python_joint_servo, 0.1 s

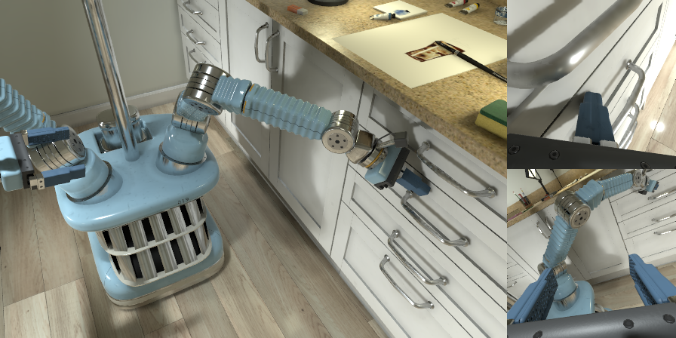R joints 9 3 -1 101 54 98 86, 396 -155 217, -13 97 -21, 97 7 -25, 94. L joints -30 54 -84 76 38 19 154, 704 504 88, 62 60 -50, 46 -80 -39, 0. Torso joints 183. Camera 1110 -116 710, -67 34 -66, 46 89 -1
right.servo_j([0.164, 0.046, -0.024, 1.763, 0.941, 1.718, 1.497])
right.gripper.move(0.094)
left.servo_j([-0.531, 0.937, -1.461, 1.326, 0.665, 0.333, 2.692])
left.gripper.move(0.000)
torso.move(0.183)

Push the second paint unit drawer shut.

left.servo_j([-0.536, 0.943, -1.468, 1.331, 0.667, 0.328, 2.696])
